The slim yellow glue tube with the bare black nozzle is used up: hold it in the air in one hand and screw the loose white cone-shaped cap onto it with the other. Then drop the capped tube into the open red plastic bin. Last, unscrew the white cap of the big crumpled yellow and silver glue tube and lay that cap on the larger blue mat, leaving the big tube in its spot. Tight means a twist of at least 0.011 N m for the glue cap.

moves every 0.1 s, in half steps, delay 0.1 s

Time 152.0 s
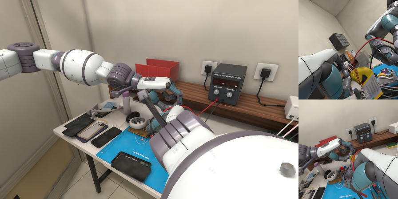C528 R498574351446564556572500569000t520547654i532560654m506560653e519512192 L520577379560578483425563521000t524455633i527432635m509445579e359537429

R524470485499494498500
R518476487499496498500
R513484490498496501500
R508490494
R504494498500498500500
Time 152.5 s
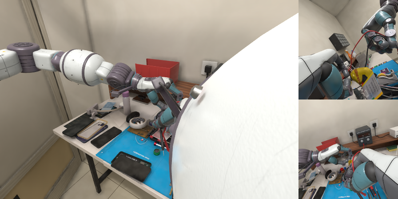C528 R503568347444564552569500573000t520547654i532560654m506560653e508479200 L520577379560578483425563521000t524455633i527432635m509445579e359537429

hold
hold
hold
hold
hold
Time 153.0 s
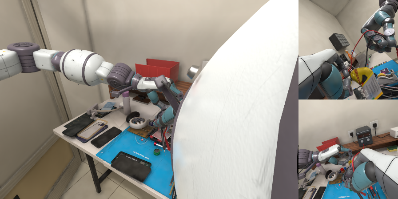C528 R503567347444564552568500573000t520547654i532560654m506560653e507475203 L520577379560578483425563521000t524455633i527432635m509445579e359537429

hold
hold
hold
R500500500
hold
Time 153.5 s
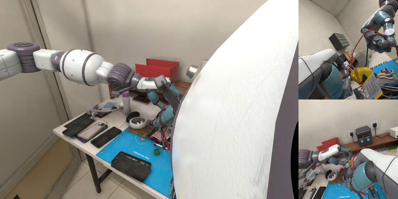C528 R503567347444564552568500573000t520547654i532560654m506560653e507475203 L520577379560578483425563521000t524455633i527432635m509445579e359537429

hold
hold
hold
R505502496499500498500
R509504491497500497500
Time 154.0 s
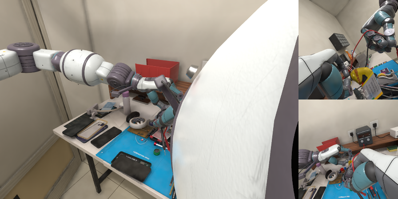C528 R503567347444564552568500573000t520547654i532560654m506560653e507475203 L520577379560578483425563521000t524455633i527432635m509445579e359537429

R518506483495498494500
R524510476491496491500
R531514468488496488500
R534518464487496486500
R534524464487496486500
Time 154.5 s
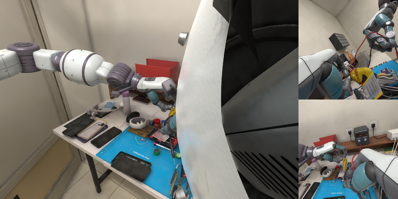C528 R509570341448572546567500575000t520547654i532560654m506560653e500462210 L520577380560578483425563521000t524455633i527432635m509445579e359537429

R528532465490496487500
R522542468490498489500
R515546471491498491500
R512550473491498491500
R507552477491498491500
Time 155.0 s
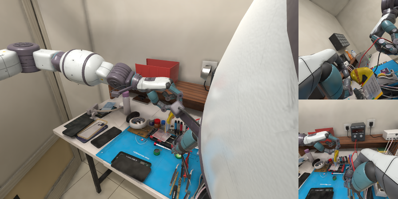C528 R515580332454580539565500576000t520547654i532560654m506560653e499460213 L520577379560578483425563521000t524455633i527432635m509445579e359537429

R504550480492498493500
R503550483494498492500
R501548488495498494500
R499546489496500495500
R498544492497500497500
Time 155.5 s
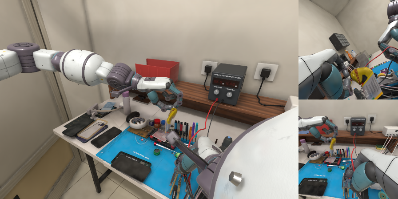C528 R516593328459585534563500577000t520547654i532560654m506560653e506472206 L520577379560578483425563521000t524455633i527432635m509445579e359537429

R495542494498498496500
R497538495498498496500
R497532495
R498524496497500499500
R497516499
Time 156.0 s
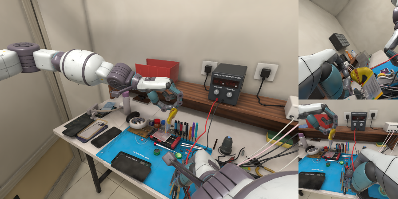C528 R516603326460586532563500578000t520547654i532560654m506560653e512487199 L520577379560578483425563521000t524455633i527432635m509445579e359537429

R500508500499500498500
hold
hold
hold
hold
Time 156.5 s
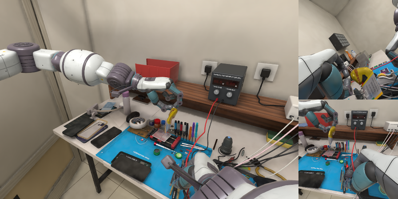C528 R516605326461587531563500578000t520547654i532560654m506560653e513490198 L520577379560578483425563521000t524455633i527432635m509445579e359537429

hold
R497502499
R494504496500502500500
R493506494
R493506494501504502500
R494506496
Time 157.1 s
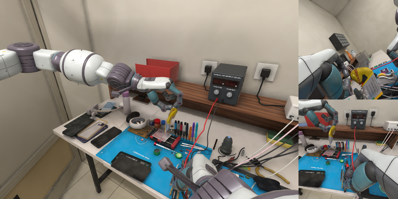C528 R515605325461587532564500577000t520547654i532560654m506560653e513493195 L520577379560578483425563521000t524455633i527432635m509445579e359537429

R492508497503502501500
R491508495503502501500
R491508495501504502500
R491506495501504502500
R491508495
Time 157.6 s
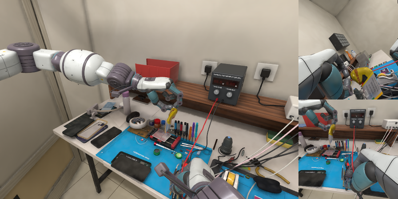C528 R513607324461585534566500575000t520547654i532560654m506560653e513499191 L520577379560578483425563521000t524455633i527432635m509445579e359537429

R492506497503502501500
R492508497503504501500
R491508495
R491508495501504502500
R494506496
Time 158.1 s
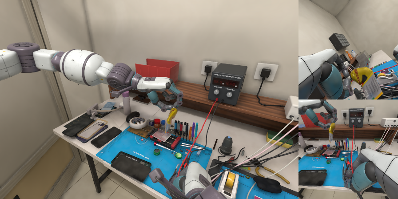C528 R511609323461584537568500573000t520547654i532560654m506560653e513505186 L520577379560578483425563521000t524455633i527432635m509445579e359537429

R495508498501502502500
R495510498501502502500
R497512499502504499500
R497510499502504499500
R497510499
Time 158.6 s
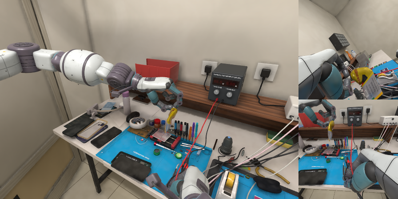C528 R510612323461584538570500571000t520547654i532560654m506560653e513510184 L520577380560578483425563521000t524455633i527432635m509445579e359537429

R497510499501502502500
R498512501
R500512500501502502500
R500512500
R497510499502504499500
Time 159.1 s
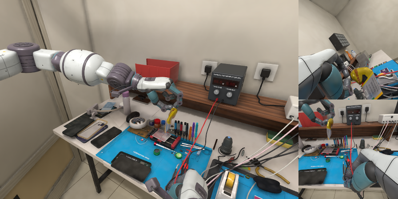C528 R509615323460583540571500570000t520547654i532560654m506560653e513514183 L520577380560578483425563521000t524455633i527432635m509445579e359537429

R498510501502504499500
R498510501
R498512501501502502500
R497512499
R497512499501502502500
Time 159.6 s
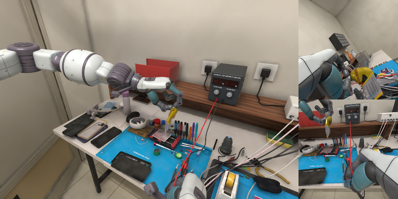C528 R509618323461582541573500569000t520547654i532560654m506560653e514518182 L520577380560578483425563521000t524455633i527432635m509445579e359537429

R497510499503504501500
R497512499
R498510501
R498512501500502500500
R498510501
